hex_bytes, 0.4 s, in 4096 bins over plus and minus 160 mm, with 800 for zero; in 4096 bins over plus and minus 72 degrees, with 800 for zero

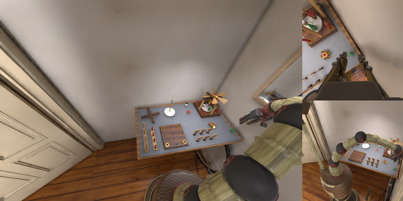R 765 717 440, 9 97 23, 93 0 -36, 39. Base. Camera 910, 0 72 69, 100 0 0

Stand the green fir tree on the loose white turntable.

7987FD99D800800800B40800800800
